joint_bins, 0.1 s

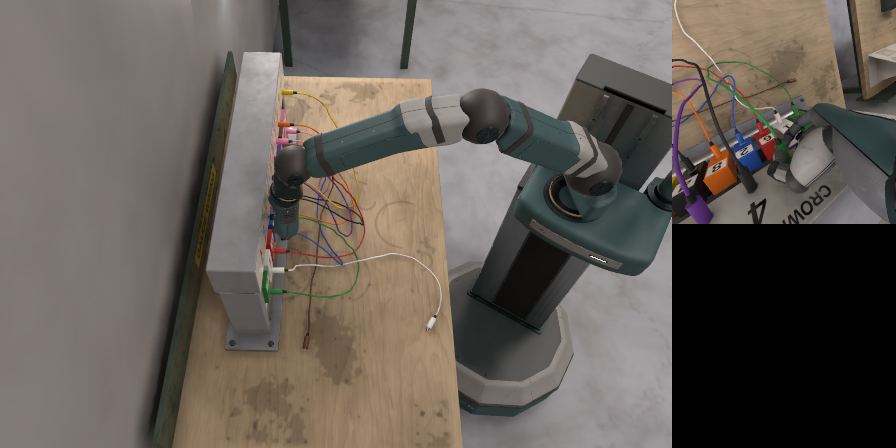R joints 50 50 61 54 -104, 468 -543 257, -23 -64 -74, 57 52 -63, 2, tips 20 33 106, 20 56 108, 6 45 63. Torso joints 703. Base. Camera 987 -36 1340, -45 -30 -84, -55 83 0

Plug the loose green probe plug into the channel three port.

128 129 125 129 128 0 128 128 128 128 128 128 128 128 128 128 128 128 128
